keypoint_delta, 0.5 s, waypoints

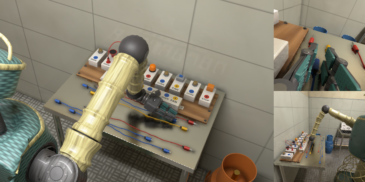R 229 1311 1082, 86 32 -40, -43 2 -90, 19. Base. Camera 2198, 3 72 69, 100 -4 0

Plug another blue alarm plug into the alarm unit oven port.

R500513500 B500500500
